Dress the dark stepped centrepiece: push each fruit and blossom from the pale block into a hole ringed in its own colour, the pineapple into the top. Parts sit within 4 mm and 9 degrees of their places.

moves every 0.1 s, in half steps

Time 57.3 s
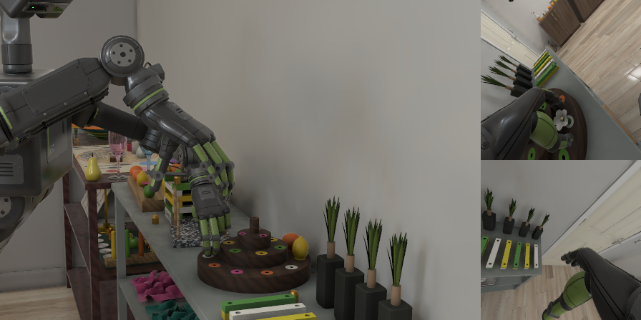C511 R481565529499600500597501474096t515488623i521606624m504606625r487607622l472604602e392548513 L486627654512599502474502597052t514487624i524420625m506420625r490460564l479461558e448580747

L498454504500498500500r500500502
L498442514500492500500r500500502
L498432528500486500500
L495424550500476500500
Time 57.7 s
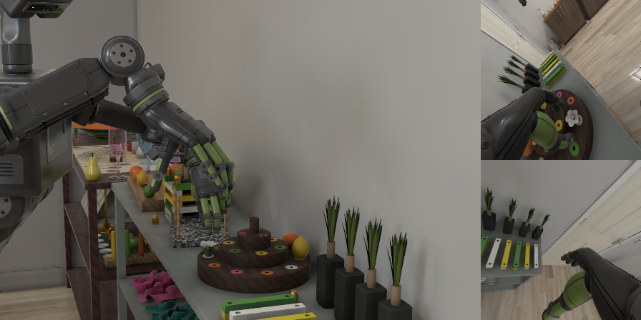C511 R481565529499600500597501474096t515488623i521606624m504606625r487607622l472604602e392548513 L486614657512599502467502594052t515486624i524420625m506420625r490460566l479461559e448575749

L495424570500468500500
L495428584500464498500
L492436590500464498500
L492442592500464500500
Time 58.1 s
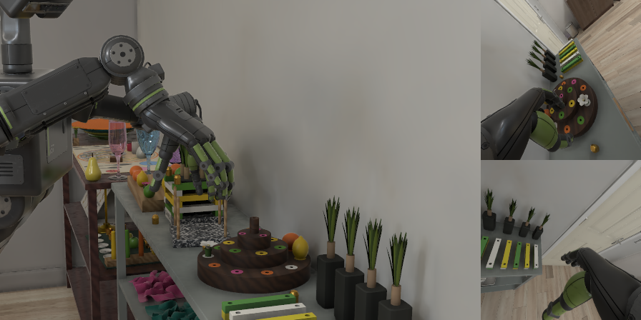C511 R481565529499600500597501474096t515488623i521606624m504606625r487607622l472604602e392548513 L485600675513599505443503582052t515486624i524420625m506420625r490460566l479461559e440567761

L492446596502462500500
L492450596502464500500
L492450598500464498500
L492454600500464498500
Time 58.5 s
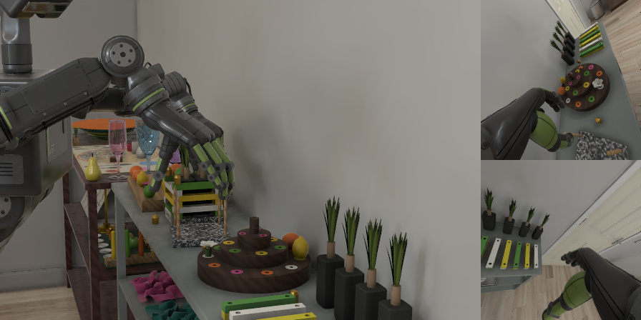C511 R481565529499600500597501474096t515488623i521606624m504606625r487607622l472604602e392548513 L483589696512599508423504564052t515486624i524420625m506420625r490460566l479461559e425559772

L492456602502464500500
L492458604502464500500
L492458602500464500500
L492462604500464500500
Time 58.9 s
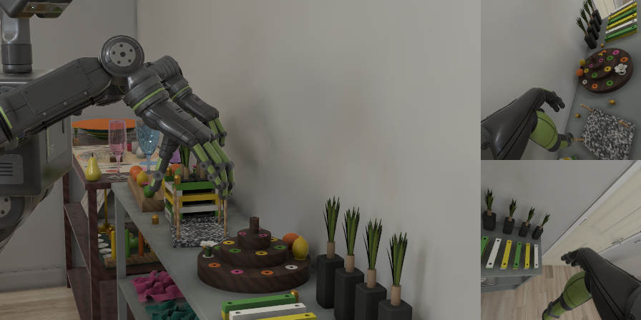C511 R481565529499600500597501474096t515488623i521606624m504606625r487607622l472604602e392548513 L481580718509599511409504541052t515486624i524420625m506420625r490460566l479461559e408551779

L492464604502464498500
L492466604502462498500
L492468604500462498500
L492468606500464500500
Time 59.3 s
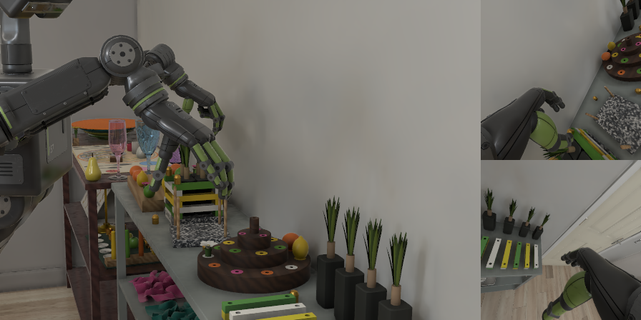C511 R481565529499600500597501474096t515488623i521606624m504606625r487607622l472604602e392548513 L479573741507599513401505514052t515486624i524420625m506420625r490460566l479461559e393546781

L490472606502464500500e456492501
L492476608502464498500
L492478608502464498500
L490484608502464500500
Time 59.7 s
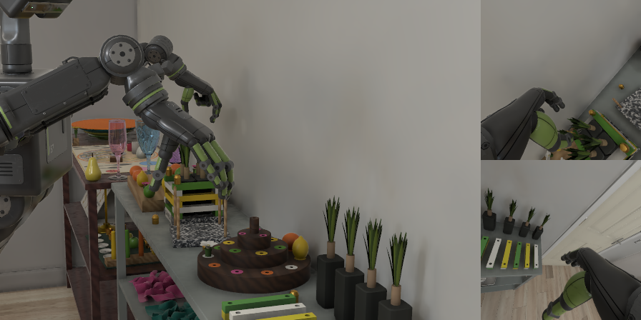C511 R481565529499600500597501474096t515488623i521606624m504606625r487607622l472604602e392548513 L477569761504599515401506491052t515486624i524420625m506420625r490460566l479461559e384544780

L490490608500462500500
L492500608500462498500
L492508606502464498500
L492522606502464498500
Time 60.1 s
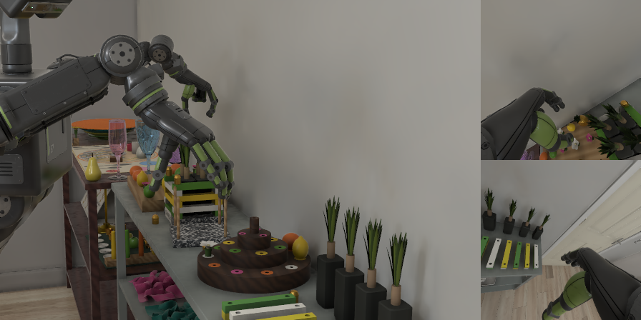C511 R481565529499600500597501474096t515488623i521606624m504606625r487607622l472604602e392548513 L475569784501599515407506464052t515486624i524420625m506420625r490460566l479461559e379542780

L494534602502464498500
L496546598502464498500
L498554592502464498500
L502560588502464500500
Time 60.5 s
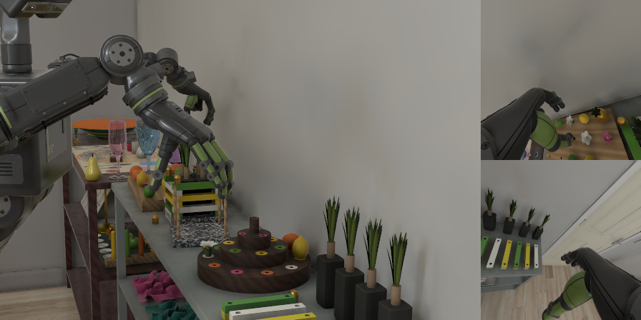C511 R481565529499600500597501474096t515488623i521606624m504606625r487607622l472604602e392548513 L474580808497599515422507438052t515486624i524420625m506420625r490460566l479461559e380541780

L509562586502464500500
L511566586502464498500
L511568582502464498500
L511570578502464498500
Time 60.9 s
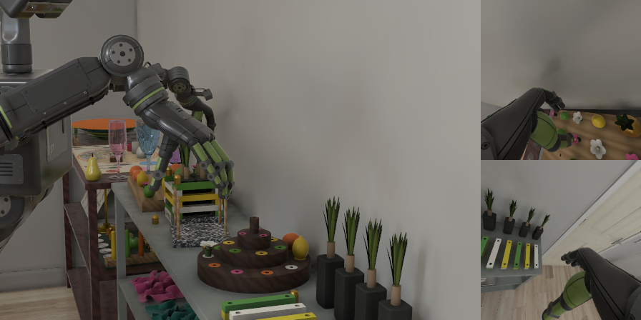C511 R481565529499600500597501474096t515488623i521606624m504606625r487607622l472604602e392548513 L475594827494599514442508419052t515486624i524420625m506420625r490460566l479461559e388544781

L513574572502464498500
L511578560502466498500
L509578544502470498500
L506568526500480498500
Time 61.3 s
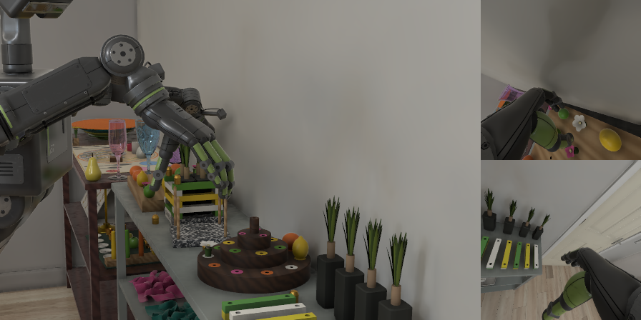C511 R481565529499600500597501474096t515488623i521606624m504606625r487607622l472604602e392548513 L477611839491599512463508408052t515486624i524420625m506420625r490460566l479461559e401552780

L504556512500490498500
L502540502
L498528498
L500516498
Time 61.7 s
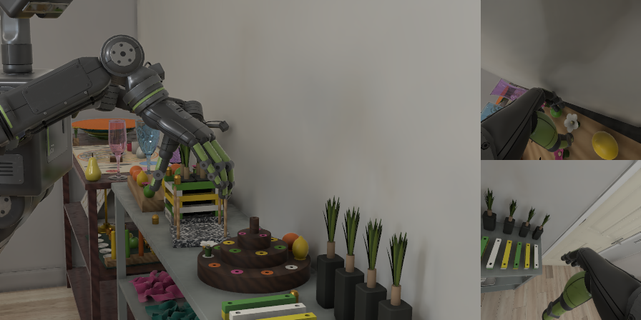C511 R481565529499600500597501474096t515488623i521606624m504606625r487607622l472604602e392548513 L478619840492599512465508407052t515486624i524420625m506420625r490460566l479461559e405555779

L498508498
L500504498
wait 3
L498496498
hold
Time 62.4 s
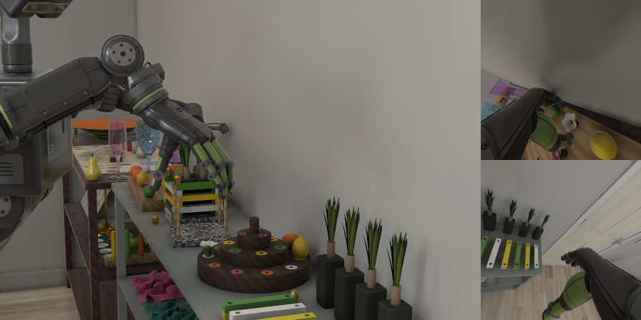C511 R481565529499600500597501474096t515488623i521606624m504606625r487607622l472604602e392548513 L478620840492599512465508407052t515486624i524420625m506420625r490460566l479461559e405556779

L500504500
L500512502
L500522502
L500524500
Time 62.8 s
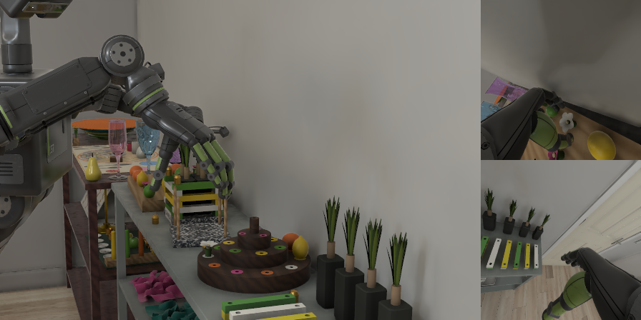C511 R481565529499600500597501474096t515488623i521606624m504606625r487607622l472604602e392548513 L478624840492599512465508407052t515486624i524420625m506420625r490460566l479461559e407557779

L500520500
L498512500
L498506498
L498502498
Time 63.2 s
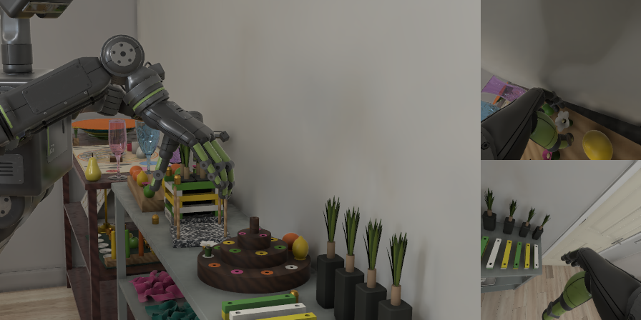C511 R481565529499600500597501474096t515488623i521606624m504606625r487607622l472604602e392548513 L478627840492599512465508407052t515486624i524420625m506420625r490460566l479461559e408558778

hold
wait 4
L500498496
hold
hold
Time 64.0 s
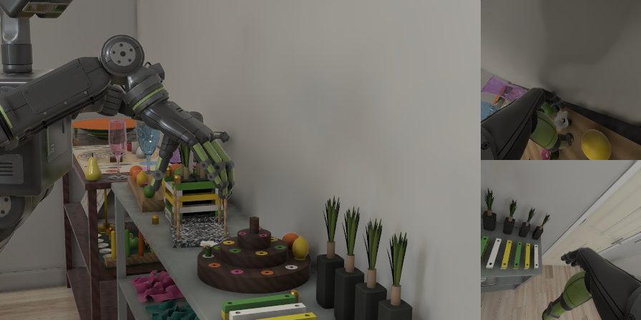C511 R481565529499600500597501474096t515488623i521606624m504606625r487607622l472604602e392548513 L478627840492599512465508407052t515486624i524420625m506420625r490460566l479461559e408558778

hold
Lt500495500i500505500m500505500
hold
Lt500495500i500505500m500505500
Lt500496500i500505500m500505500
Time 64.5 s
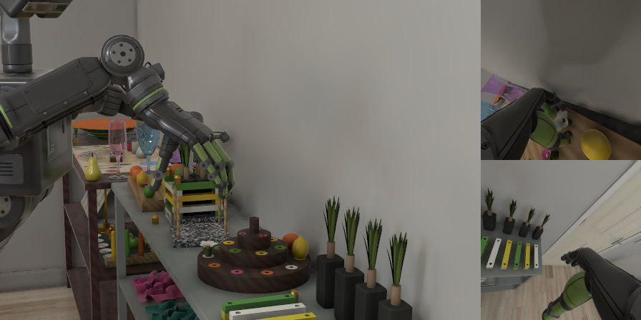C511 R481565529499600500597501474096t515488623i521606624m504606625r487607622l472604602e392548513 L478627840492599512465508407044t515483624i524424625m506424625r490460566l479461559e408558778

Lt500496500i500505500m500505500
Lt500496500i500505500m500505500
Lt500496500i500505500m500505500
Lt500496500i500505500m500505500
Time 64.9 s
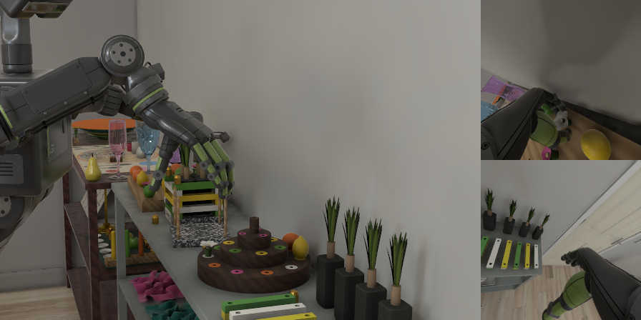C511 R481565529499600500597501474096t515488623i521606624m504606625r487607622l472604602e392548513 L478627840492599512465508407032t515478625i524431625m506431626r490460566l479461559e408558778

Lt500495500i500505500m500505500
Lt500495500i500505500m500505500
Lt500495500i500505500m500506500
Lt499500500i500505500m500506500
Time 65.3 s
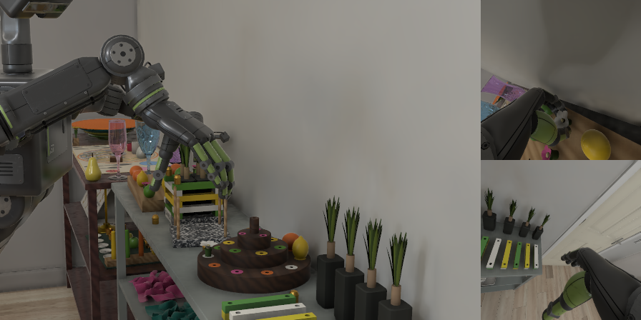C511 R481565529499600500597501474096t515488623i521606624m504606625r487607622l472604602e392548513 L478627840492599512465508407022t516473625i524437626m506436626r490460566l479461559e408558778

Li500506500m500500499
Li499506500
Lt501491498i499502499m500504498r500500499
L498496498t501486497i499504498m500508498r500500497l500500498
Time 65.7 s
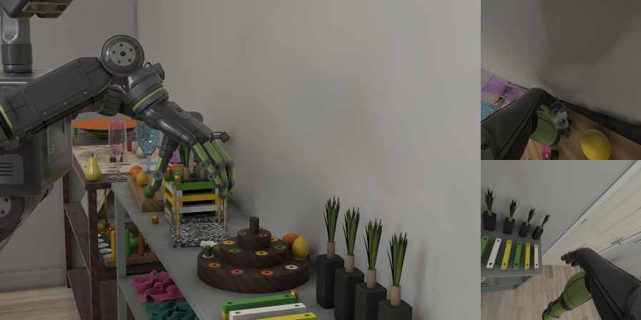C511 R481565529499600500597501474096t515488623i521606624m504606625r487607622l472604602e392548513 L478627840492599512465508407021t514475625i524441626m506437625r490460566l479461559e408558778

L498488498t501486497
L498478500i499505498r500500497l501500497
L498466500i499505498m500505498r500500497
L498456498500502500500i499505498r500500497l501499498
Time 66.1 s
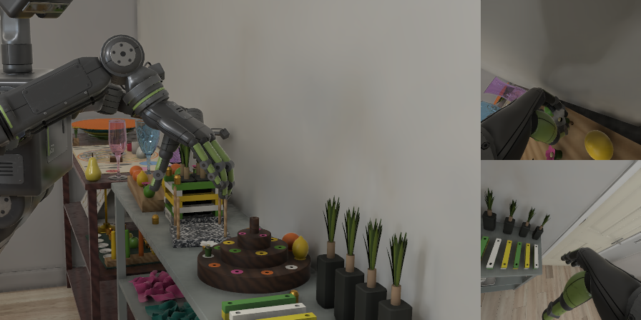C511 R481565529499600500597501474096t515488623i521606624m504606625r487607622l472604602e392548513 L478624840492599512465508407010t515467623i524443624m506442624r490460563l479461557e407557779

L500440488500506500500r500500497l500500498
L500430474500508500500t500493498r500500497l500500498
L499422454500514500500t500492498l500500498
L499420432500518500500m499505498r500499497l500499498
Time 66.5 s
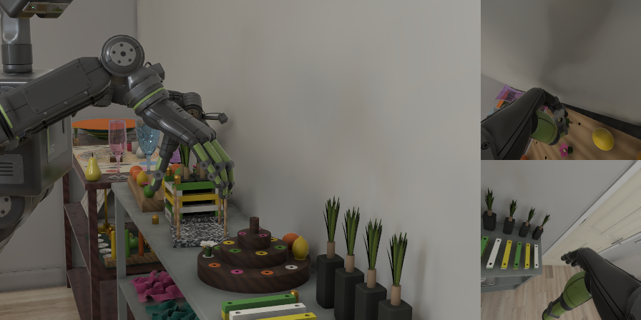C511 R481565529499600500597501474096t515488623i521606624m504606625r487607622l472604602e392548513 L478610835493599513459509409009t515467623i524443624m507442624r491460559l479460554e400551780

L501422420500520500500t500491498i499505499l500499498
L505426414500520500500t501489497m499506498
L511428414498520500500i499506498r499499499l500499499
L517428418498520502500t501488497i499507498m500507498
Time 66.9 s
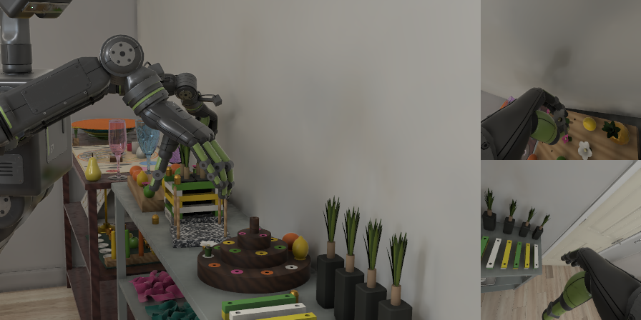C511 R481565529499600500597501474096t515488623i521606624m504606625r487607622l472604602e392548513 L480594817495599515446509416009t515467623i524443625m506442624r490459557l479459552e393546781

L523430418498518502500m500507497r499498499l500499499
L531436415498518500500
L534450409500518500500
L534466411500516500500
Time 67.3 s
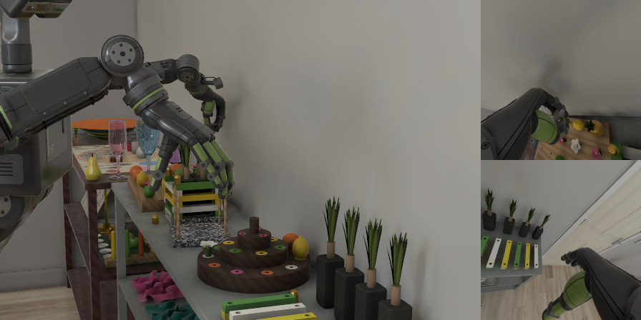C511 R481565529499600500597501474096t515488623i521606624m504606625r487607622l472604602e392548513 L486581799496599515435509425009t515467624i524444625m506443624r490457556l478458551e396547781

L521480442500510500500
L506492478
hold
L498500502498500500500
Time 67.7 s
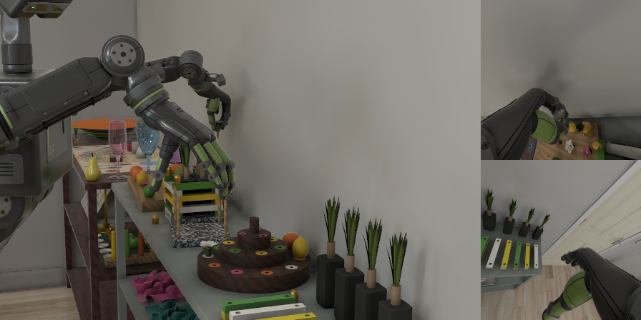C511 R481565529499600500597501474096t515488623i521606624m504606625r487607622l472604602e392548513 L489578791497599515432509428009t515467624i524444625m506443624r490457556l478458551e400549780

hold
L500498494
L513496456500506500500
L527494416500514500500
